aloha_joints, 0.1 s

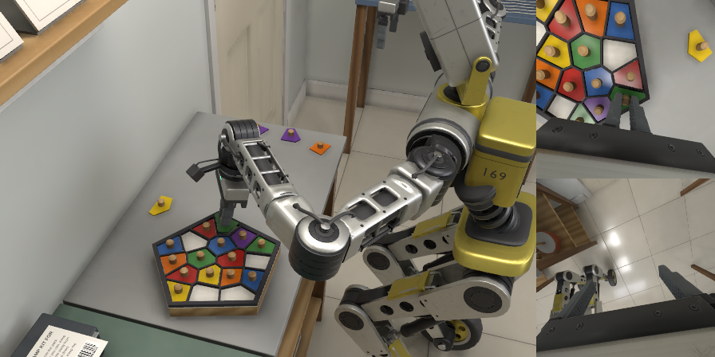R joints 155 87 -127 108 -78 115 -158, 320 -440 153, 0 0 -100, 0 -100 0, 110. L joints 102 72 -92 113 86 -94 78, 420 353 64, 16 11 -98, 62 -78 1, 15. Torso joints 239. Base. Camera -47 1096 901, 34 -69 -64, -90 -44 0
[1.773, 1.263, -1.613, 1.965, 1.495, -1.636, 1.365, 0.13, 2.699, 1.525, -2.216, 1.880, -1.369, 2.015, -2.757, 1.00, 0.239, 0.000, 0.000, 0.000]

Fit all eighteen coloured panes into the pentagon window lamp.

[1.749, 1.270, -1.622, 1.970, 1.477, -1.607, 1.367, 0.00, 2.698, 1.522, -2.217, 1.879, -1.368, 2.013, -2.756, 1.00, 0.239, 0.000, 0.000, 0.000]
